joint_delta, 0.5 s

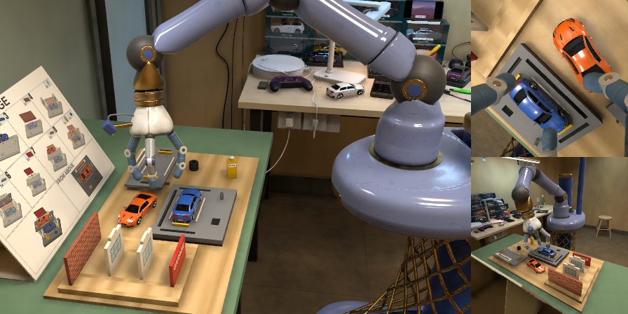R joints 32 55 46 76 -22 63 107, 616 4 106, -1 28 -96, -13 -95 -27, 77, tips 0 -47 147, 40 23 147, -40 23 147. Torso joints 539. Base. Camera 610 977 684, -14 -86 -49, -99 16 0

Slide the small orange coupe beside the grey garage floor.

R328593405288388637481501t500500500i500500500m500500500 B500500500
